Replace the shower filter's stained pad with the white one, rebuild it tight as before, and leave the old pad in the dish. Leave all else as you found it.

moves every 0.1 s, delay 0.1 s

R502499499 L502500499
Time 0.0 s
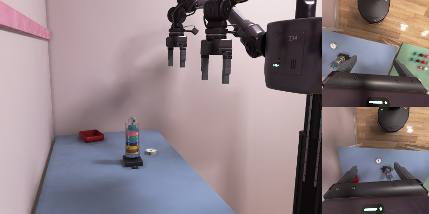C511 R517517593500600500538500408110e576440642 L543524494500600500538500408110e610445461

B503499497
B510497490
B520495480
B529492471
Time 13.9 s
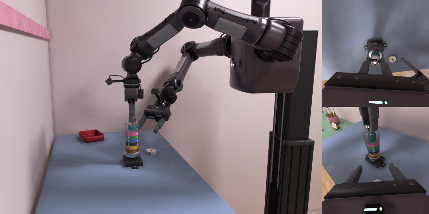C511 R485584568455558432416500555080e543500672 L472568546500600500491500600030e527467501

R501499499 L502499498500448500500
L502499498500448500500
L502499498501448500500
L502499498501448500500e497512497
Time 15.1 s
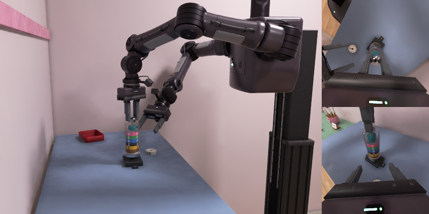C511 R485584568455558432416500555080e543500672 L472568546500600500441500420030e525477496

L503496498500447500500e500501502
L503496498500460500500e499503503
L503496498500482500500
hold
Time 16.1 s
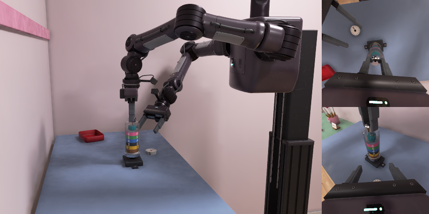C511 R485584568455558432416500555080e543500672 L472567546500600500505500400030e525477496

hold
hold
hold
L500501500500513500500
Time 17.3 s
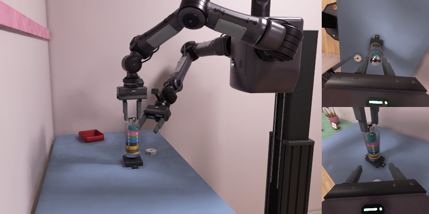C511 R485584568455558432416500555080e543500672 L472567546500600500403500477040e527468500

L501499499500553500500e500502502
L501500498500553500500e499504502
L502499499500554500500e499503503
L502499499500553500500e500501503
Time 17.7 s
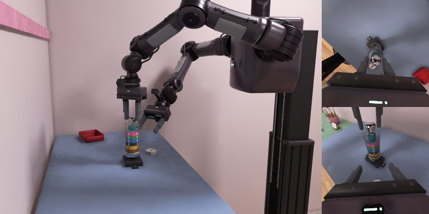C511 R485584568455558432416500555080e543500672 L472567546500600500423500564040e527467501

L502499499500553501500e500500503
L502500499500553501500e499502502
L501500499500553500500e499503503
L501499499500553500500e499503503
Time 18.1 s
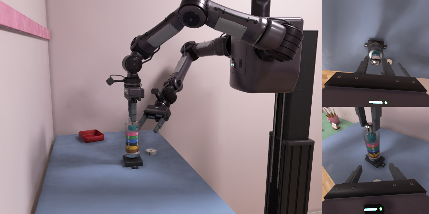C511 R485584568455558432416500555080e543500672 L472567546500600500484500599040e528467501

L501499499500554500500e499503503
L502500499500553500500e499502503
L502500499500553500500e499502503
L502499499500553500500e499503503
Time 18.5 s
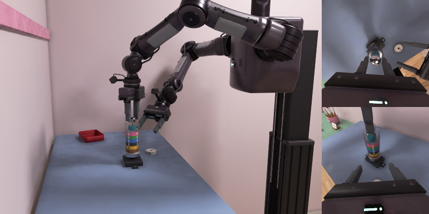C511 R485584568455558432416500555080e543500672 L472567546500600500561500579040e527467501

L501499499500553500500e499504502
L501500499500553500500e499503504
L502500499500553500500e499502503
L502499499500553500500e500501502
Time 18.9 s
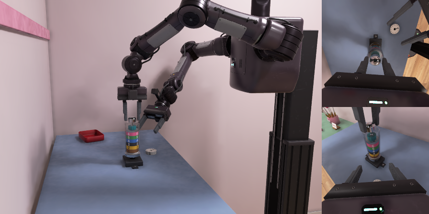C511 R485584568455558432416500555080e543500672 L472568546500600500600500509040e527467501

L502499499500554500500e500501503
L501500499500554500500
L501500499500553500500
L502499499500541500500
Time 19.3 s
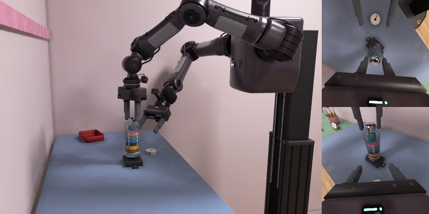C511 R485584568455558432416500555080e543500672 L472568546500600500567500426040e529464503

L502498499500519500500
hold
hold
L501500499500499500460
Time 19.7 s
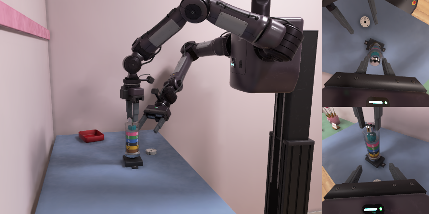C511 R485584568455558432416500555080e543500672 L472567546500600500553500415040e529463504

hold
hold
hold
L502499498
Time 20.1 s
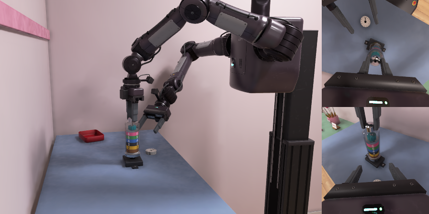C511 R485584568455558432416500555080e543500672 L472568546500600500554500416031e529463504

hold
L502499498500488500500
L502499498500466500500
L502499498500451500500
L502499498500446500500
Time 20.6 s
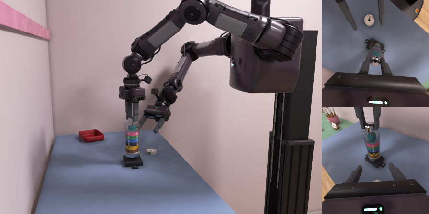C511 R485584568455558432416500555080e543500672 L472568546500600500579500439030e528466502

L502499498500446500500
L503499498501446500500
L503499498501446500500
L503499498500446500500
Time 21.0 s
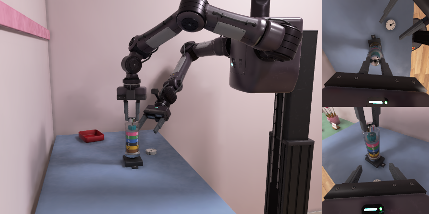C511 R485584568455558432416500555080e543500672 L472568546500600500598500518030e526473498

L503499498500446500500
L503499498500446500500e497512501
L503499498500446500500e499505503
L503499498500446500500e500501503
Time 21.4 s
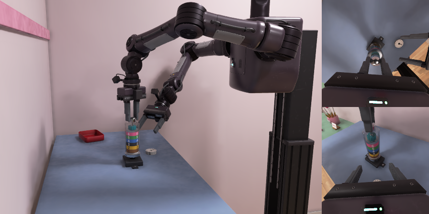C511 R485584568455558432416500555080e543500672 L472568546500600500562500579030e525477496

L503499498500447500500e500500504
L503499498500447500500e499503505
L503499498500446500500e499504504
L503499498501446500500e499501505
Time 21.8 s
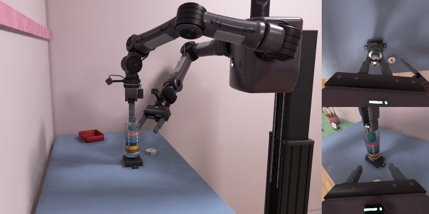C511 R485584568455558432416500555080e543500672 L472568546499600500484500599030e525477496

L503499498501446500500e500499504
L503498499501446500500e500499504
L503498499501446500500e499502503
L503498499501446500500e499503503
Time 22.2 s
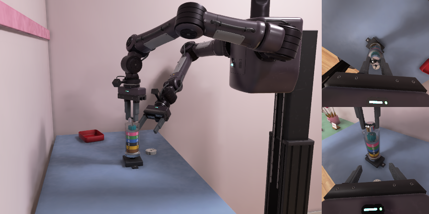C511 R485584568455558432416500555080e543500672 L472567546500600500416500554030e525476497

L503498499500446500500e500502503
L503497499500446500500e500501503
L503497499500447500500e500500503
L503497499500447500500e500499505
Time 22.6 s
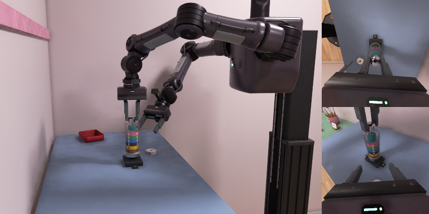C511 R485584568455558432416500555080e543500672 L472567546500600500407500464030e525477496

L503496499500446500500e500501503
L503496499500446500500e500501503
L502496498500446500500e500500504
L502496498500446500500e500502502
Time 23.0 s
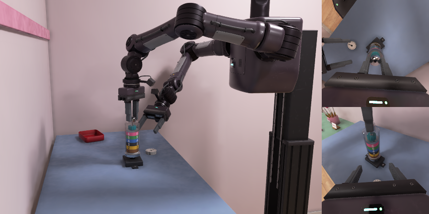C511 R485584568456558432416500555080e543500672 L472567546500600500454500411030e525477496

L502496498500458500500e499505503
L502496498500480500500
hold
hold
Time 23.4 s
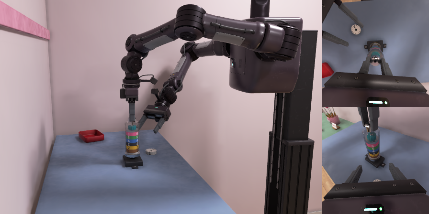C511 R485584568455558432416500555080e543500672 L472567546500600500511500401030e525478496

L502496498500501500510
hold
hold
hold
hold
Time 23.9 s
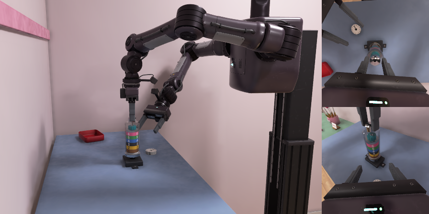C511 R485584568455558432416500555080e543500672 L472566546500600500511500401040e525477496

hold
L501500500500504500500
L501500500500523500500
L502499499500543501500
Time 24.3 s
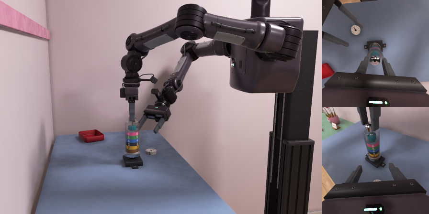C511 R485584568455558432416500555080e543500672 L472567546500600500503500400040e525477496

L502499499500551501500e503488506
L502499499500553500500
L502499499500554500500
L501499499500553500500e504487510
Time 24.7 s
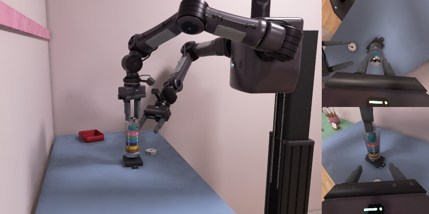C511 R485584568455558432416500555080e543500672 L472567546500600500432500427040e526472498

L501500499500553500500
L502499499500553500500e502494508
L502499499500553500500e500500504
L501500499500553500500e499503503
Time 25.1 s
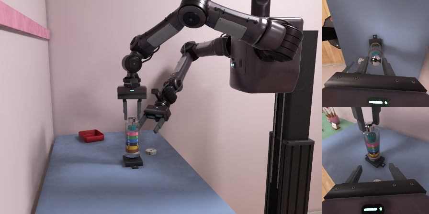C511 R485584568455558432416500555080e543500672 L472567546500600500400500500040e528467501

L501500499500553500500e500501503
L502500499500553500500e500501503
L502499499500553500500e499503502
L502499499500553501500e499502502
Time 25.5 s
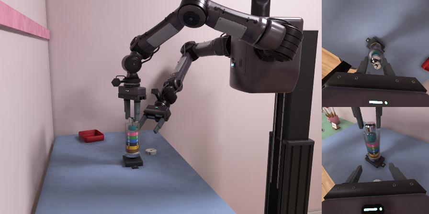C511 R485584568455558432416500555080e543500672 L472567546500600500440500580040e528467501

L501499499500553501500e499502502
L501499499500553500500e499503503
L501500499500553500500e499504502
L502500499500554500500e499503503
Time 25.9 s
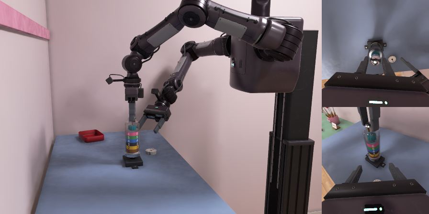C511 R485584568455558432416500555080e543500672 L472567546500600500507500600040e528467501

L502499499500554500500e499502503
L501499499500553500500e500501503
L501500499500553500500e499503504
L502500499500553500500e499502503
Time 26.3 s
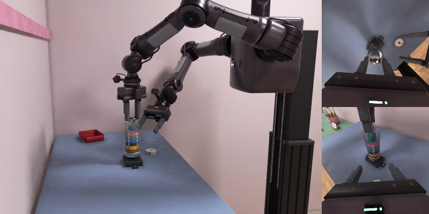C511 R485584568455558432416500555080e543500672 L472567546500600500578500562040e528467501

L502499499500553500500e499503502
L501499499500553500500e500502503
L501500499500553500500e500502503
L502499499500553500500e500501503
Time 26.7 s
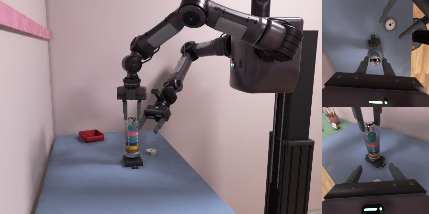C511 R485584568455558432416500555080e543500672 L472567546500600500597500476040e528467501

L502499499500554500500
L501499499500550500500
L502499499500530500500
L502499499500510500500
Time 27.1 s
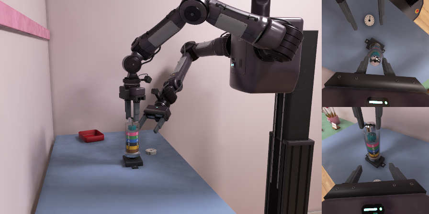C511 R485584568455558432416500555080e543500672 L472567546500600500560500420040e529463503

hold
L501500498500499500460
hold
hold
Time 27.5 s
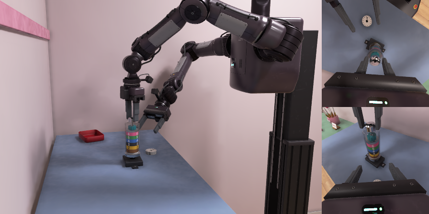C511 R485584568455558432416500555080e543500672 L472567546500600500559500420040e529464503

hold
hold
L502499498500500500500
L502499498500496500500
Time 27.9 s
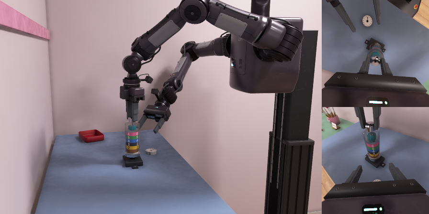C511 R485584568455558432416500555080e543500672 L472567546500600500560500420030e529464503

L502499498500477500500
L502499498500457500500
L502499498500448500500
L502499498500446500500
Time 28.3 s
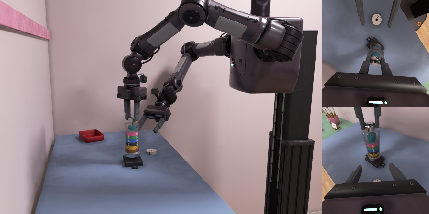C511 R485584568455558432416500555080e543500672 L472567546500600500588500453030e528466502

L503499498500446500500
L503499498500446500500
L503499498500446500500
L503499498501446500500
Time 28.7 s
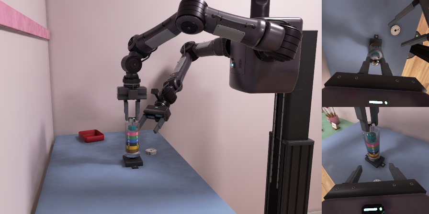C511 R485584568455558432416500555080e543500672 L472567546500600500594500534030e526472498

L503499498501446500500e497512498
L503499498500446500500e498507503
L503499498500446500500e499503504
L503499498500446500500e500500505
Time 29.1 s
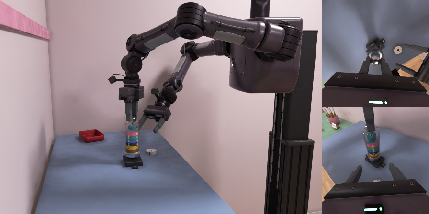C511 R485584568455558432416500555080e543500672 L472567546499600500538500592030e525476496

L503499498500446499500e500500505
L503499498500446499500e499504505
L503499498500446500500e499504504
L503499499500446500500e500501504
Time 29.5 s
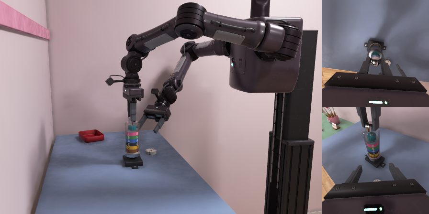C511 R485584568455558432416500555080e543500672 L472567546500600500448500585030e525477496

L503499499501446500500e500500503
L503499499501446500500e500500503
L503498499500446500500e500502502
L503498499500446500500e499504503
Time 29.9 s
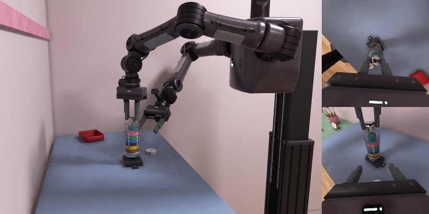C511 R485584568455558432416500555080e543500672 L472567546500600500402500519030e525476497

L503498499501447500500e499502503
L503497499500447500500e500499505
L503497499500446500500e500499505
L503497499500446500500e500500504
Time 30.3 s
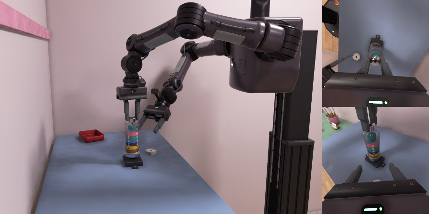C511 R485584568455558432416500555080e543500672 L472567546500600500420500440030e525476496

L503496499500446500500e500500504
L503496499500446500500e500501503
L502496499500446500500e500502503
L502496499500450500500e499506502
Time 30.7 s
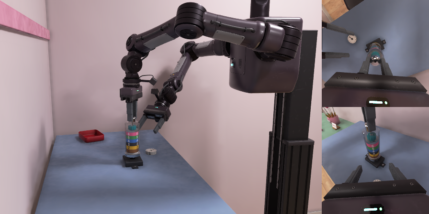C511 R485584568455558432416500555080e543500672 L472567546500600500480500402030e525476496

L502496498500469500500
L502496498500489500500
hold
hold
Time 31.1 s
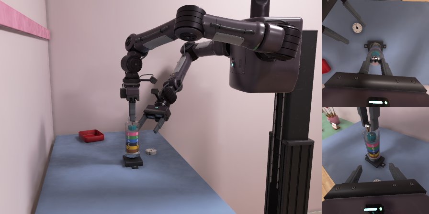C511 R485584568455558432416500555080e543500672 L472567546500600500518500402030e524478496

L502496498500500500510
hold
hold
hold
L502499500500505500500
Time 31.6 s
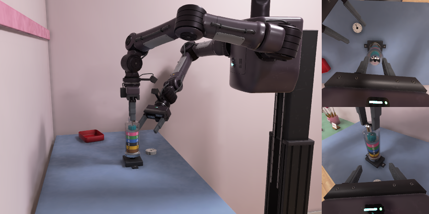C511 R485584568455558432416500555080e543500672 L472566546500600500519500402040e525478496

L501500500500524500500
L501500500500543500500
L502500499500551500500e503488506
L502499499501553501500
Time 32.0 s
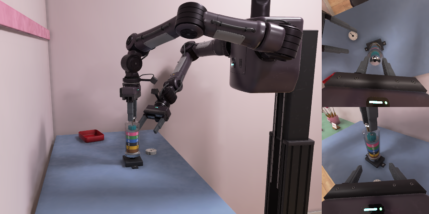C511 R485584568455558432416500555080e543500672 L472566546500600500474500404040e525476497

L502499499500553500500
L502500499500553500500e504488511
L501499499500553500500
L501499499500553500500
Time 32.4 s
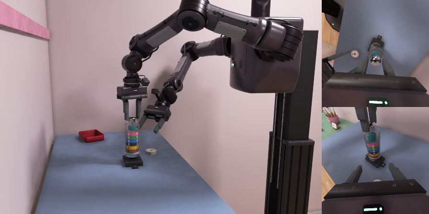C511 R485584568455558432416500555080e543500672 L472567546500600500411500454040e527470499

L501499499500553501500e501496505
L502500498500553501500e499502501
L502500498500553500500e499503502
L501499499500553500500e499503503
